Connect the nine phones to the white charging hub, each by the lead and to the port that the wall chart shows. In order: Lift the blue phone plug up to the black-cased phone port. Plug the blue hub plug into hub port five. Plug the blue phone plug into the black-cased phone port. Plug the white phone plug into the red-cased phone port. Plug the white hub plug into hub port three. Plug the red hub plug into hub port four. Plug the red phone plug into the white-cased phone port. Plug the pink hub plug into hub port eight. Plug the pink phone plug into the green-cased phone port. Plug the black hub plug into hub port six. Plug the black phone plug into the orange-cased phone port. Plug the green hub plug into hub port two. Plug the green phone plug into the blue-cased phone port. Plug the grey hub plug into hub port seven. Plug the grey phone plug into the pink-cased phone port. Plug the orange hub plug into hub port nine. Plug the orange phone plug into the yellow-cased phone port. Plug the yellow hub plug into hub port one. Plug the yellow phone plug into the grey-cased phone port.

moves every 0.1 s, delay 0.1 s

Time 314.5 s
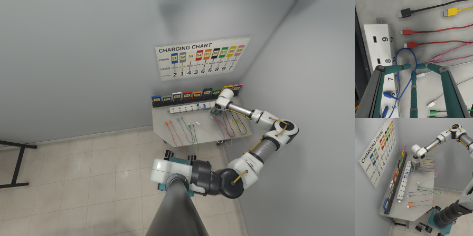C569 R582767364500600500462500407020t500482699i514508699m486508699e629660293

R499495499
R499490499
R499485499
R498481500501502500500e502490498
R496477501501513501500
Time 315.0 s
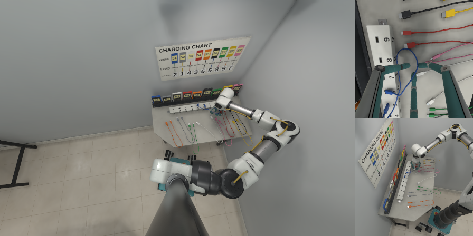C569 R582764364500600500462500407024t500482700i516509699m484509699e630659293

R493474502501525502500
R490472502501537503500
R488473502501541504500
R489476502501539504500e502493497
R491481501500533504500
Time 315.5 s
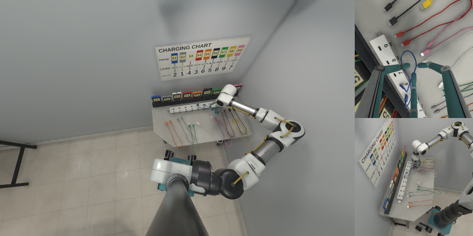C569 R578752366496600503423499436024t500482700i516509699m484509699e631654291

R494487501500521502500
R496494500
R498497500500503500500
hold
hold
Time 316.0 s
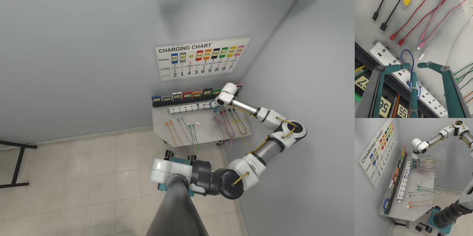C569 R577749366495600504413497452024t500482700i516509699m484509699e631653291

hold
hold
hold
hold
hold
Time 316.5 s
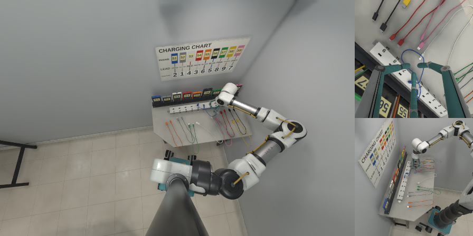C569 R577749366494600504413497452024t500482700i516509699m484509699e631653291

hold
hold
hold
hold
hold
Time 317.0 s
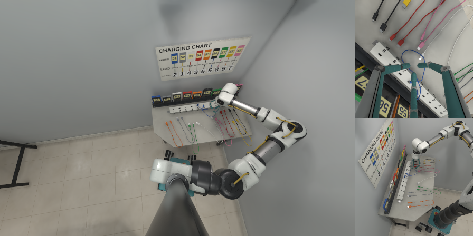C569 R577749366494600504413497452024t500482700i516509699m484509699e631653291

hold
hold
R496499501500506500500t500502500i499499500m502499500
R492499503500514500500t500508497i491495497m509495497
R486500507500525499500t500502500i498499500m502499500
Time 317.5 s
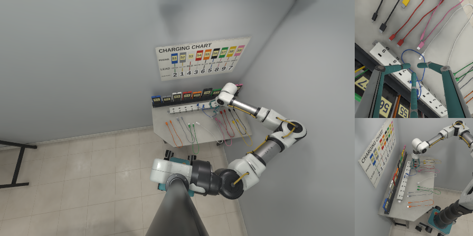C569 R576749367495600504411497454021t500483700i515508699m485508699e631653291

R481500510500535499500t500506498i494497498m506496498
R476500513501543499500t500497502i503502502m497502502e486502519
R474500514501548500500t500497501e485502519
R473500515502550500500e483502521
R473500515502550500500t500499500
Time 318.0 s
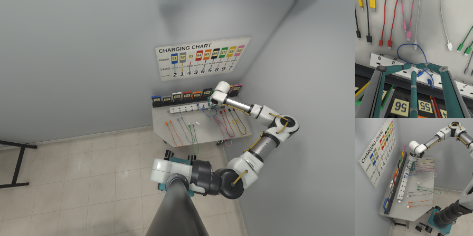C569 R568750372498600507400498510017t500484700i513507700m487507700e626655298

R475501515503548500500
R477499513503545501500
R482500510503536501500
R486499507502526501500
R492500504501515501500
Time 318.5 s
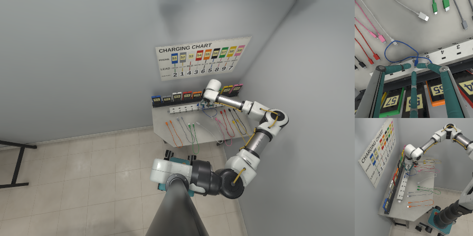C569 R559750378503599510427496568018t500484700i513508700m487508700e619656306

hold
hold
R499498499
hold
R499500499
R499507500500501499500e498501502
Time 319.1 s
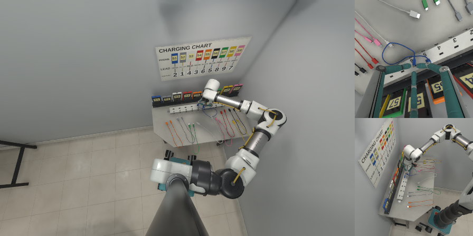C569 R558750379503599510434495575018t500484700i513508700m487508700e618657307

R498515500500502499500
R498522501500503500500
R498525501
R499521500
R499516499
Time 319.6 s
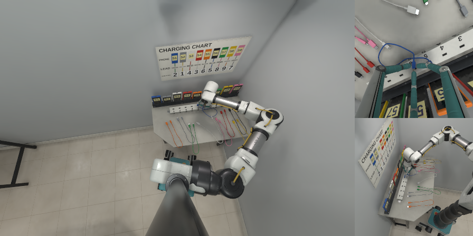C569 R558758379503599509436495576018t500484700i513508700m487508700e616660308

R499509500
R498506499
hold
hold
Rt500503500i497498500
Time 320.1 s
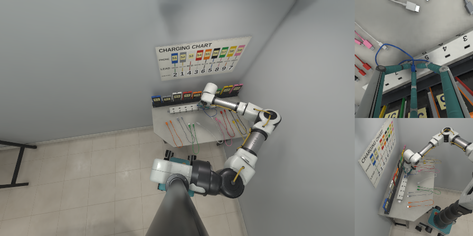C569 R558761380503599510436495576019t500484700i513508700m486508700e616662309

Rt500505500i495497500
Rt500501500
Rt500505499i495497498m508496498
R499501499500501499500t500509497i489494496m513492496
Rt500511496i488493494m515491494
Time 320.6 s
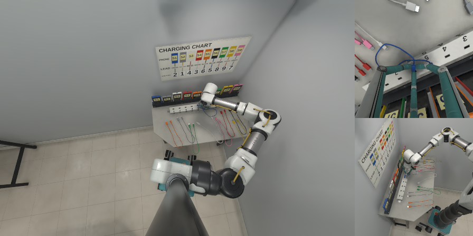C569 R558761380504599510436495577013t500487700i510506700m487507700e616662309

R499501498i488493495
R499501498500500500500
hold
R499498498m511493497
R499493498
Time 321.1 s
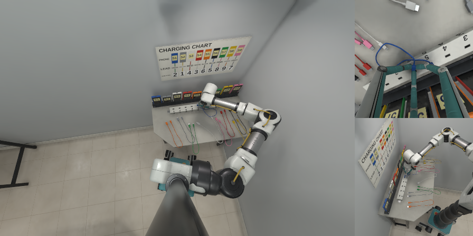C569 R558761380504599511436494577010t500488699i509506699m490506698e616662309

R499483498
R499476499t500508498i490493496m509495497
R499478499t500506498i492494497m507496497
hold
hold
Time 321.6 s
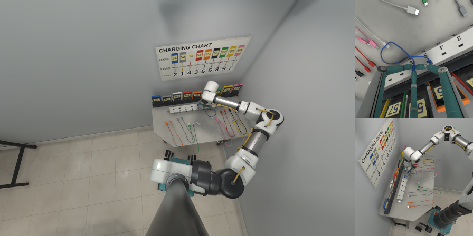C569 R558754379504599510436495577010t500488699i509506699m490506699e617659308

hold
R500494500500496500500e503494497
R501488500501491500500t500506498i493495497
R504479500502483500500t500505499m506497498
R506473499503477500500i494495498
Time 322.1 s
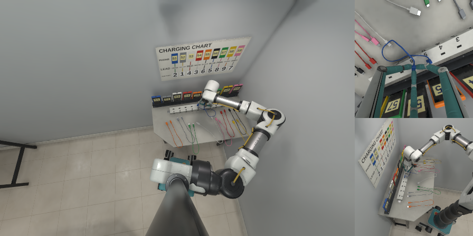C569 R558753380503599511432494573010t500488699i509506699m490506699e617658307

R509466500504472500500m505497498
R509464502504471499500
R510465510503475499500
R508468518502482499500i494496497
R507473527501490500500e495487505
